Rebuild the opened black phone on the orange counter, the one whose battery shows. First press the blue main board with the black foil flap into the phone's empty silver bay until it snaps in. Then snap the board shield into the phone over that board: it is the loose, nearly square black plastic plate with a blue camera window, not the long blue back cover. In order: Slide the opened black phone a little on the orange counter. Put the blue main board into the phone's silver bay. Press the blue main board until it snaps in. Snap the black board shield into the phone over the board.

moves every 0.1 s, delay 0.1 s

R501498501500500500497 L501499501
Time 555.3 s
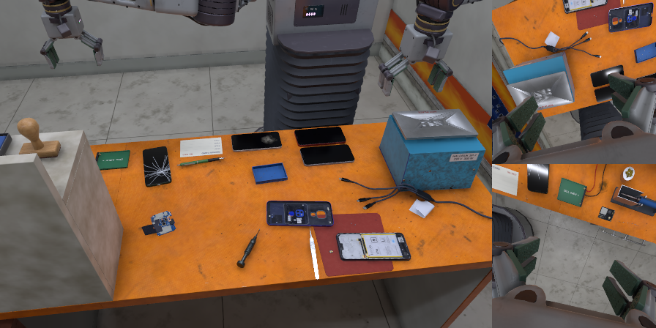C545 R383636492499600500401499490112e483591487 L597628446500600500401500490112e673585512

R506497495503498502500
R515495487507494504493
R525492476512489507500
R533491468517485509493
R540491461520483512500
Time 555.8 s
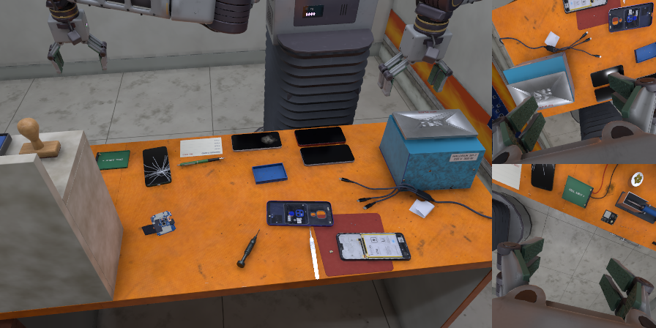C545 R393634483489598515404493475097e497598484 L597628446500600500401500490112e673585512

R544491457521481514492
R546491455520480515500 L500498502
R547492455520479515493
R548494455519479515500
R548496454518478515500
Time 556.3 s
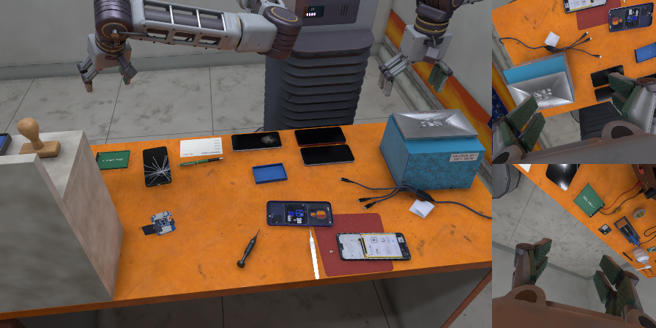C545 R420631456449577538427484434083e526615487 L597628446500600500401500490112e673585512

R536497466513484512500
R517498485506493506500e505523505
Re489524500
R496499503500500499500e484523499
R498499502e484520499
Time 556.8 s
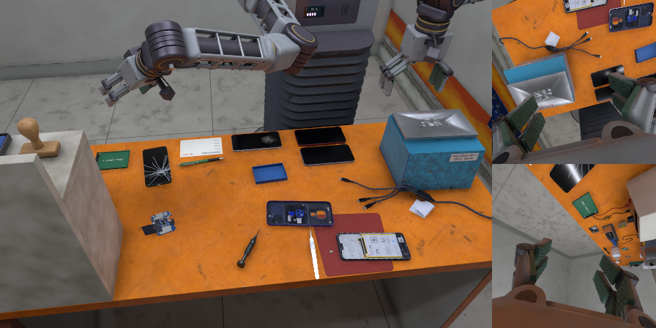C545 R427631449439569539436485425083e531628491 L597628446500600500401500490112e673585512

Re484520500
Re484520501
R500498501e482520501
Re481519501
Re481518502
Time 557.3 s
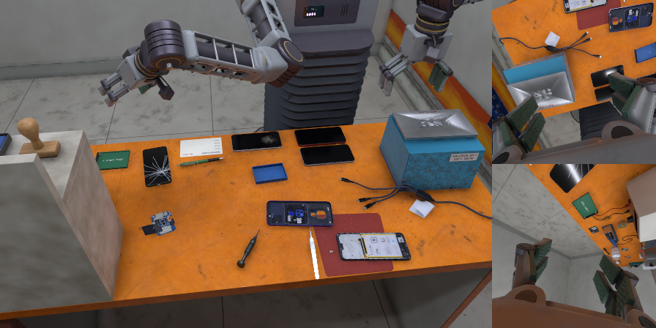C545 R427631449439569539436485425083e523639491 L597628446500600500401500490112e673585512

R509498492503496503493e489518505
R527499473510486509500e507519510
R543502456516478514489e519520514
R548503450518476516500
R546504449518475515493
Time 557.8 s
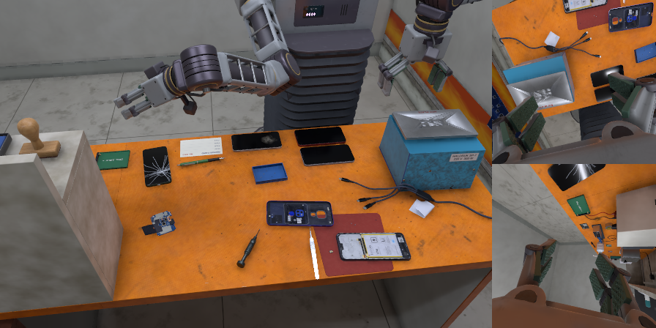C545 R442632433419549532460493409070e527649497 L597628446500600500401500490112e673585512

R542506448519474515500
R539507446519474515493e501512508
R538509445518474514500e493512505
R536510444518473513500e489509502
R535511444518473513500e492505500
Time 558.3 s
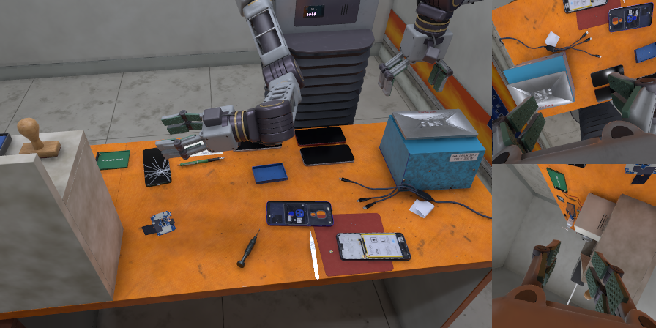C545 R464637404402519500504521402057e528655501 L597628446500600500401500490112e673585512

R534510444518473513500
R534511444518474513500
R534510445517474513497
R534510446516473512500
R535508447515473512500
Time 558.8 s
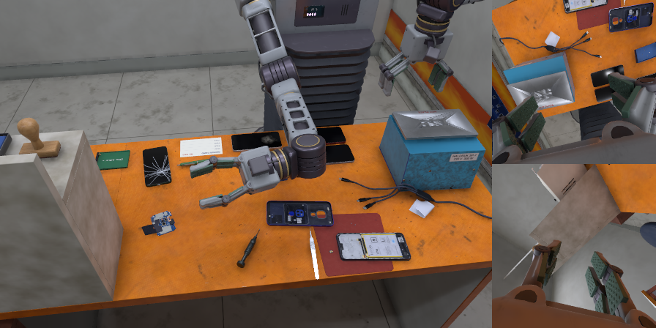C545 R484644375409503458537555425054e526653500 L597628446500600500401500490112e673585512

R536506449514473513500
R537505452513473514500
R537503455511472514500
R538502458510472514500
R539501462509472516500
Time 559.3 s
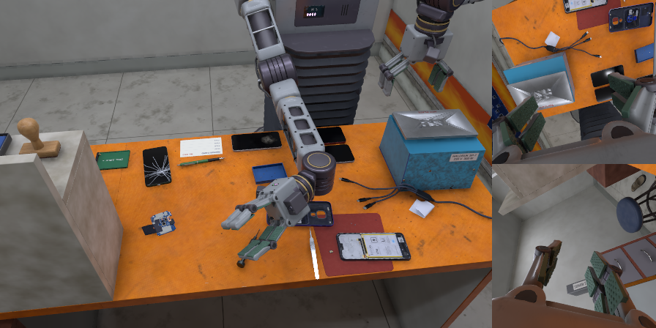C545 R507649348443496418546582465054e523648496 L597628446500600500401500490112e673585512

R538499467507471518500
R539498472506471520500
R537497479505472521500
R536497486505473523500
R534497492505473526500
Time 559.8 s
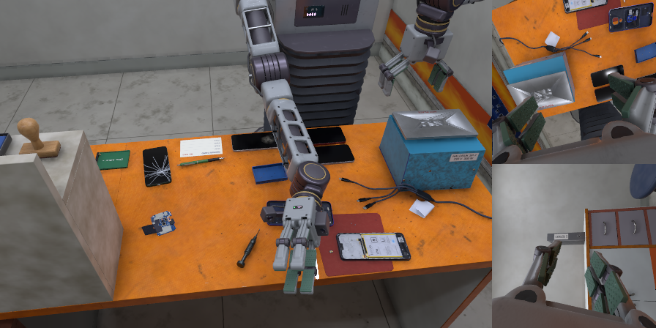C545 R526650336487493401524596490054e516645492 L597628446500600500401500490112e673585512

R534497498505474529500
R532499503506475530500
R525499506506481524500
R516497508504487517500e499498499
R512496509503491514500
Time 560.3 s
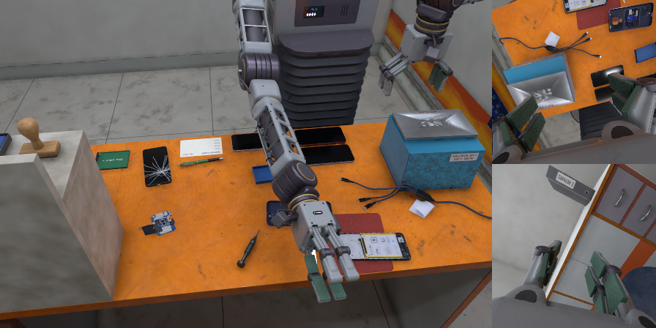C545 R540653335525505403481598500054e510643491 L597628446500600500401500490112e673585512

R511498509503492513500
R511498508503492512500
R513501509504491515500
R520504514507489522500
R525508518509487528500
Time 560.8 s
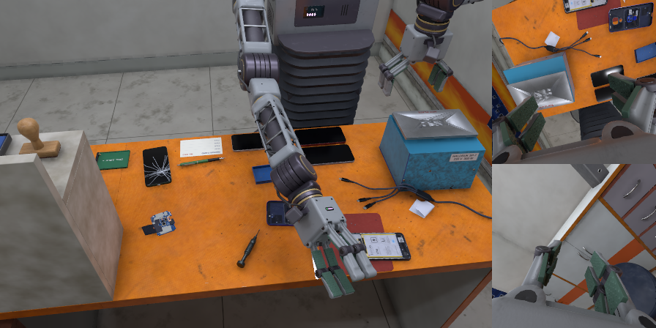C545 R548655338537522410453588502054e510643491 L597628446500600500401500490112e673585512

R526512521510486531500
R525515523511487531500
R523517524510490530500
R522519525510492528500
R520520525509494526500
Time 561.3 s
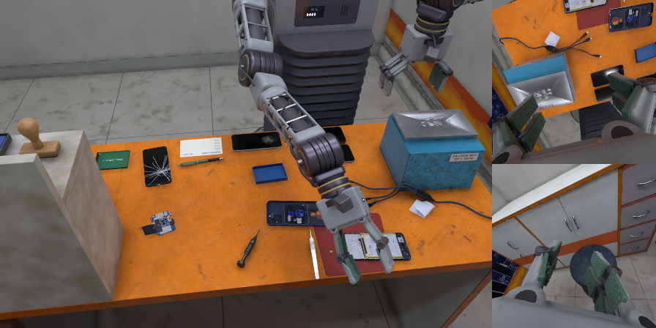C545 R560664350532557424413550501054e512640490 L597628446500600500401500490112e673585512

R518519524508496524500
R516519524507497521500
R514516522506498518500
R510514520505498516500
R509511517503499514500
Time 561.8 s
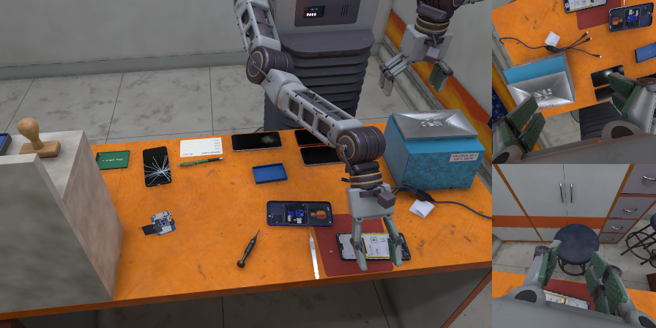C545 R568674361511574433401514499054e518639491 L597628446500600500401500490112e673585512

R507509515503499512500
R506507514503499509500
R503503509501500505500
R500500504500500502500
hold
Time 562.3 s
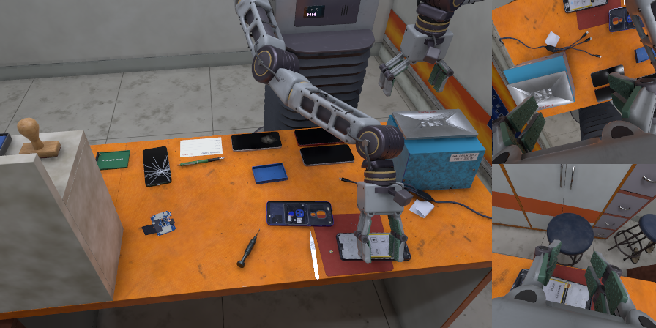C545 R571678365501576435400500498054e521640491 L597628446500600500401500490112e673585512

R499498502
R499501503
R498514504500501499500
R496528505500502499500
R497526505
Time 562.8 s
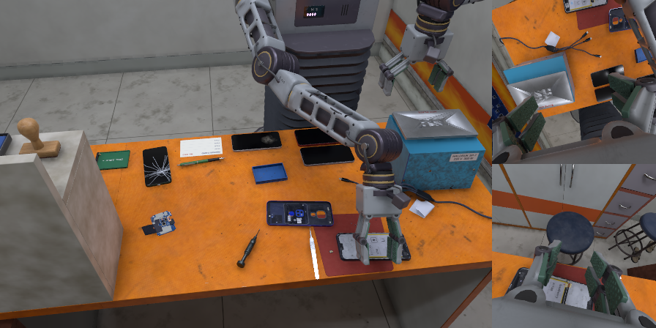C545 R570684366500577436400500500054e521642492 L597628446500600500401500490112e673585512

R498514503500501500500
R499505502
R499502502
hold
hold
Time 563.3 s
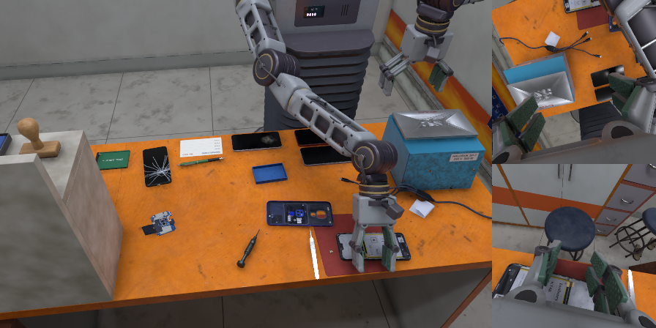C545 R570689366500577436400500501054e522643493 L597628446500600500401500490112e673585512

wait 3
R499497503
R498496504
hold
R498497503
hold
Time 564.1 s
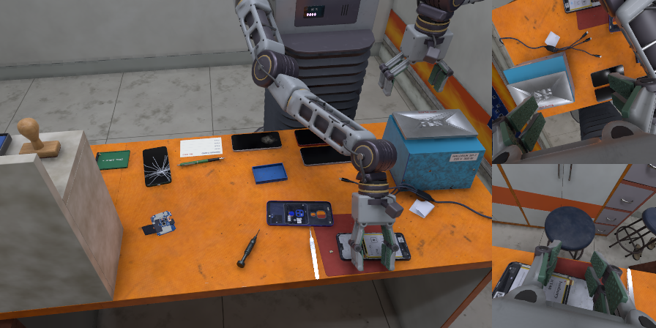C545 R570689367500577436400500501054e521644493 L597628446500600500401500490112e673585512

R499498502
hold
R499499503
R499499505500501500500
R498500508500504500500
R497499511500507500500
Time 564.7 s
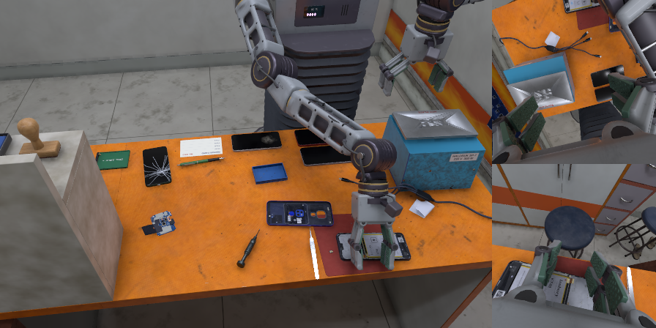C545 R570689368498577436400500503054e521646494 L597628446500600500401500490112e673585512

R496499512500508500500
R496499513500508500500e499503501
R497499513500508500500e500502501
R498499513500509500500e502500501
R498499512500508500500e505501501
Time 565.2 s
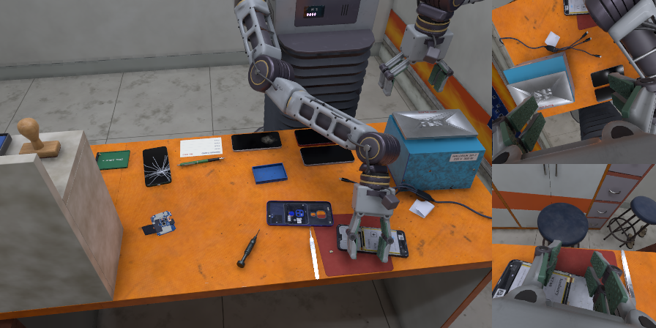C545 R568689374488576436402500518054e519649495 L597628446500600500401500490112e673585512

R498499511500507500500
R498500509501506500500
R499499507501504500500
R499495504
R499489501
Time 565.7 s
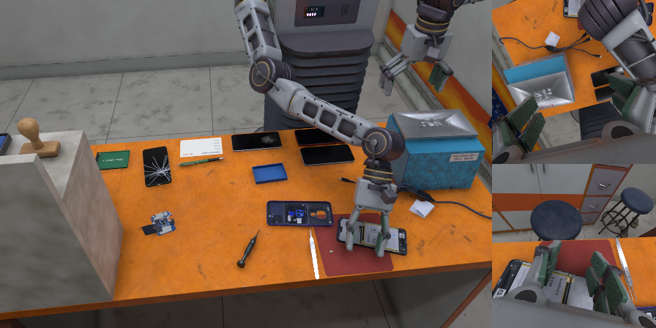C545 R568689378483577438404500527054e520651496 L597628446500600500401500490112e673585512

R498482500
R499478501
R499484501
hold
hold
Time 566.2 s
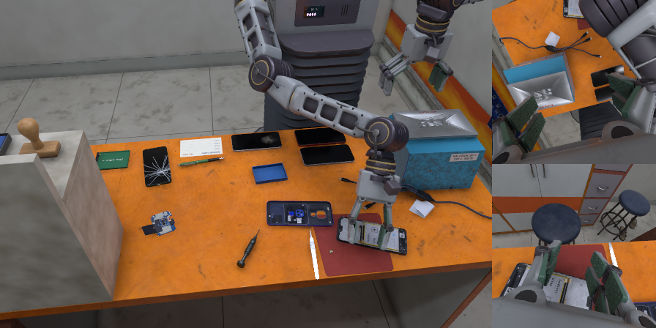C545 R568682377483577438404500527054e519649495 L597628446500600500401500490112e673585512

R499498501
hold
hold
R499498501
hold
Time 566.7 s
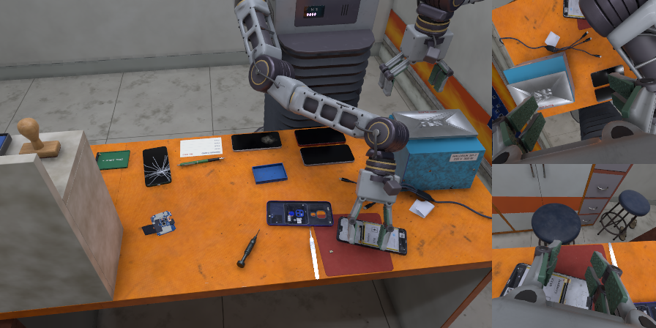C545 R568682377483577438404500527054e519649495 L597628446500600500401500490112e673585512

hold
hold
hold
hold
hold
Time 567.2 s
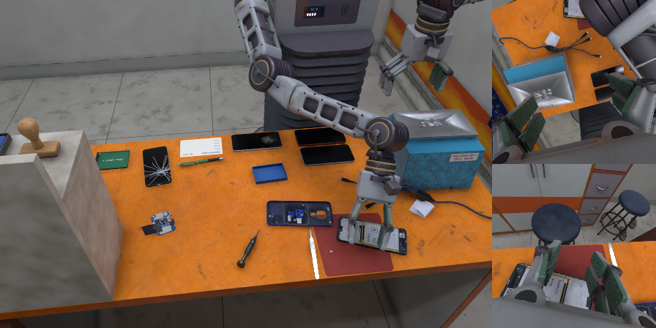C545 R568682377483577438404500527054e519649495 L597628446500600500401500490112e673585512

R488491503500502500500
R475484505501504499505
R459487507503507499500
R449495509504510498504
R444500510504512498500
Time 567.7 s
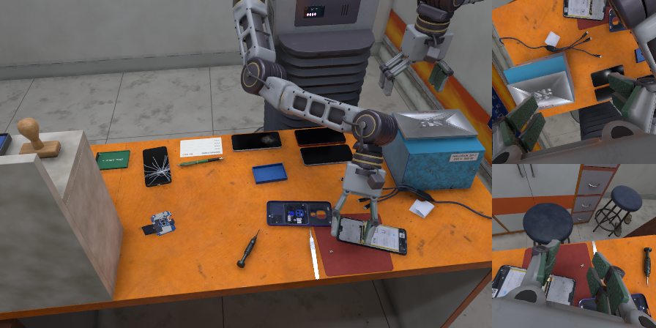C545 R553678379478579443407500536062e510652495 L597628446500600500401500490112e673585512

R444500510504512498503e474505501
R444500510505512498500
R444499510505512498503
R444500510504512498500
R445499509504512498503
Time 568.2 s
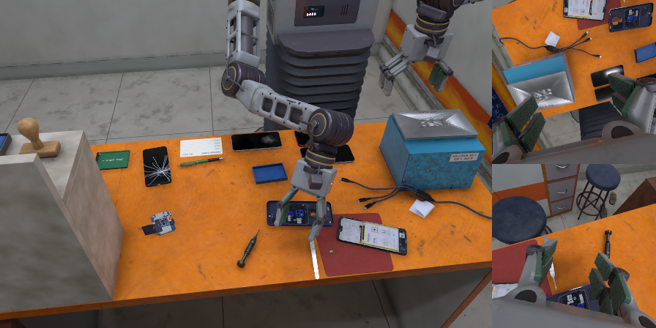C545 R523678384471584454416501555068e496656498 L597628446500600500401500490112e673585512

R445499510504512497500
R445499510504512497503
R445499510504512498500
R446498510503511498503e478495501
R446499510503511497500
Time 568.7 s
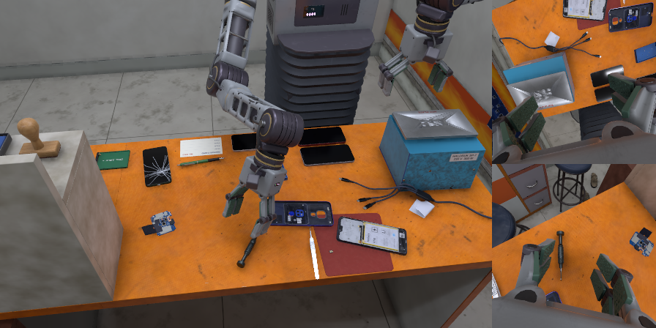C545 R494678388467588467430500571077e484657500 L597628446500600500401500490112e673585512

R445498510503512496503
R446499510503512496500
R446498510503512497503
R446498510503512497500
R447498510502511496500
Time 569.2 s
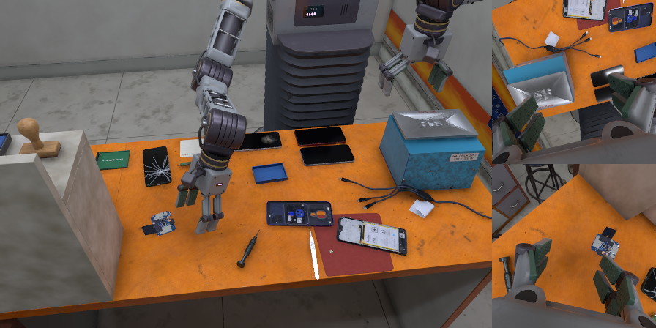C545 R465678393467592479447500585084e474654501 L597628446500600500401500490112e673585512

R447501510502510496500
R449504510502509497500
R461506508
R474507505500502500503
R489504503
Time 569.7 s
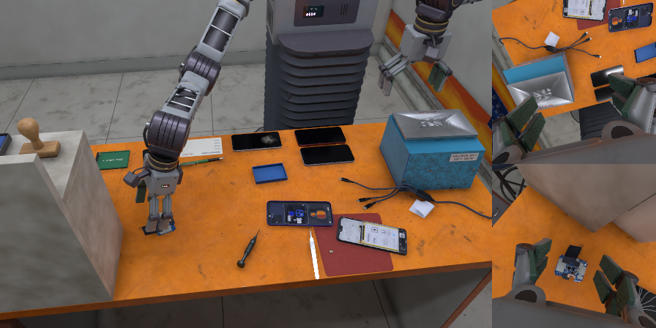C545 R442682396470594486458500591086e466651503 L597628446500600500401500490112e673585512

R497500502500500501500
hold
hold
hold
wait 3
R502498502
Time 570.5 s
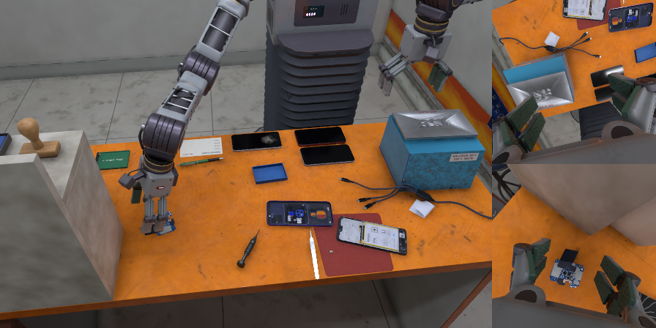C545 R441682396469594486458500591087e466651503 L597628446500600500401500490112e673585512

R503498502
hold
hold
hold
R504510502500501500500
R507521502499503500500
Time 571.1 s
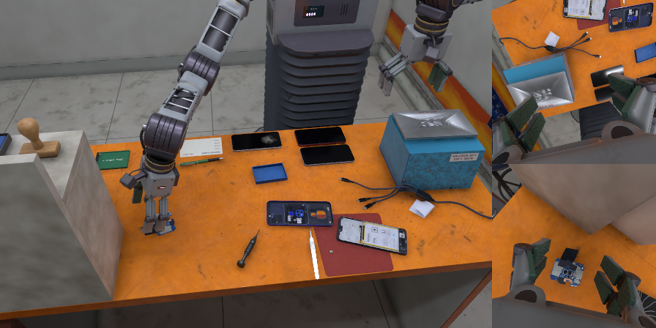C545 R442683396469594486458500591087e466652503 L597628446500600500401500490112e673585512

R506522502
R503512501
R501506501
R501502502
hold
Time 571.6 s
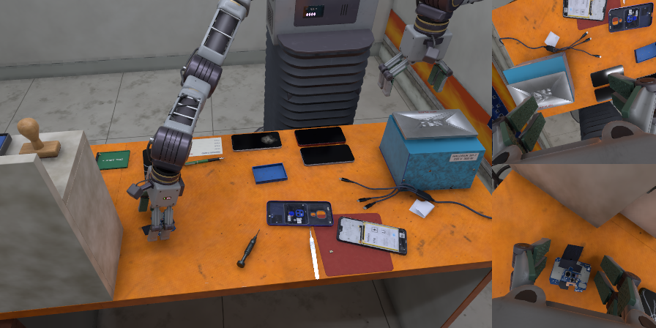C545 R443692397469594486460501592087e468655505 L597628446500600500401500490112e673585512

R501498501
hold
hold
R501497501500500500477
hold
R501498502
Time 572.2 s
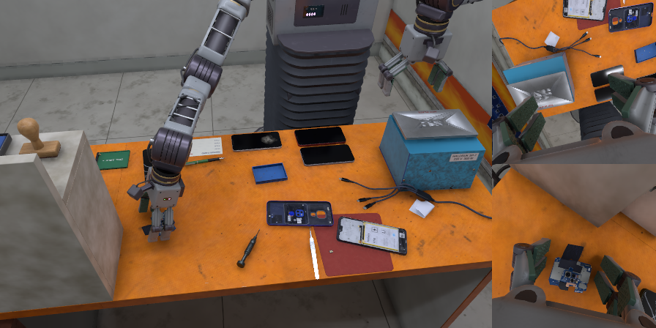C545 R443692397469594486460501592079e468655504 L597628446500600500401500490112e673585512

hold
R501500500
R501497501
R501492501
R500483501
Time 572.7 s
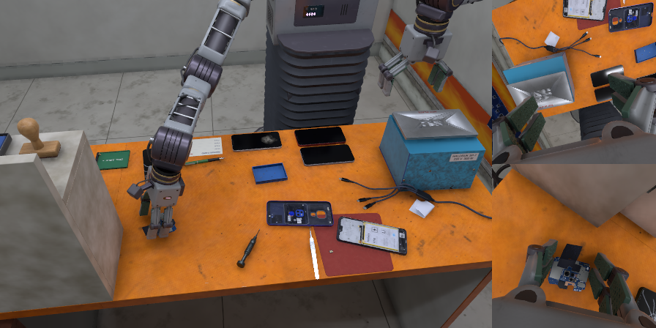C545 R443691397469594486460500592067e468655504 L597628446500600500401500490112e673585512

R501478501e497490495
R501483502
hold
hold
hold
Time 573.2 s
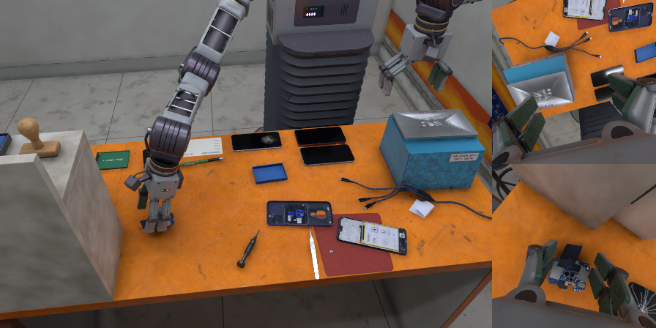C545 R443685397469594486460501592067e466653504 L597628446500600500401500490112e673585512

R505483501
R512469500500498501500
R529469499500488501500
R546481498501476500500
R556491496501469500500
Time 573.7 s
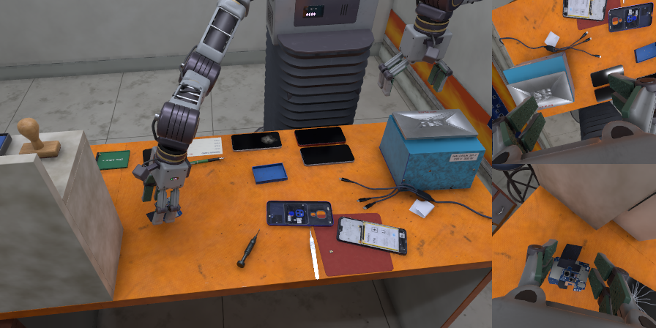C545 R454675396471594481445500583067e467653503 L597628446500600500401500490112e673585512

R559496496501467500500
R561499496500467500500
R560499496500466500500
R560499496500466500500
R560498496500466500500
